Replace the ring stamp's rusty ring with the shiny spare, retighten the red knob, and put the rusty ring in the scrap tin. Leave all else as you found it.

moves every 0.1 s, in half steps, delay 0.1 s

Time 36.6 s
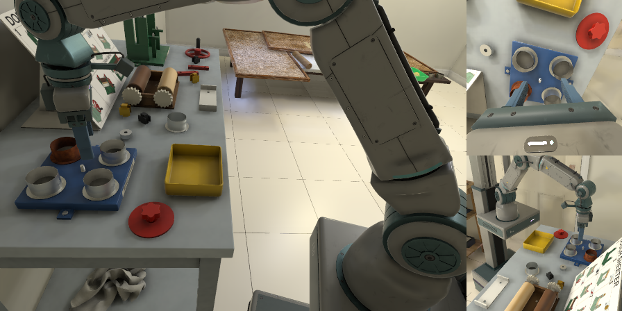C538 R439589362501600500533499406068e526509343

R408508564501530501500
R434514545500520500500
R469520520500510500500
R493516504
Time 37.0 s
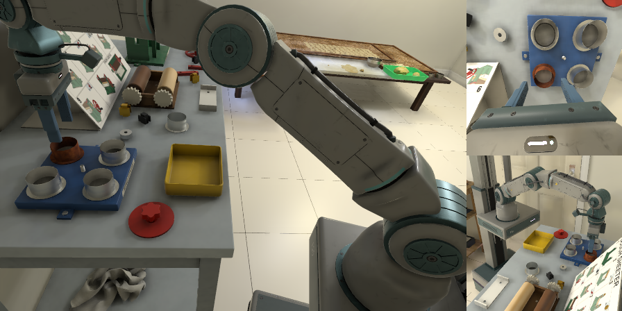C538 R423591373501600499516499401068e509531348

R500508500
hold
R499502501
R500500500
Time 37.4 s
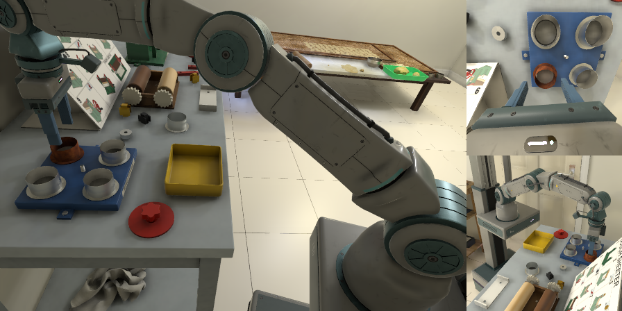C538 R423593373500600500515500401068e508533348

hold
hold
R499510499
R499524496
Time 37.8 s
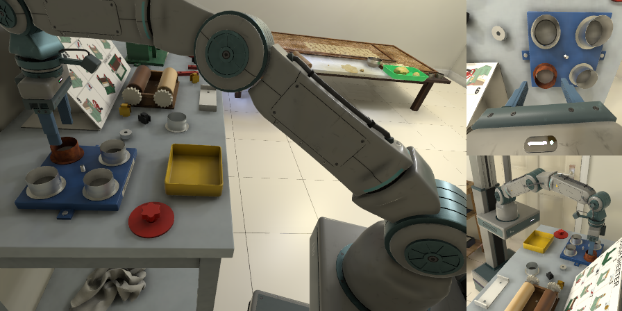C538 R423593373500600500515500401068e508533348

R499540496
R499546496
R497544497
R499532499
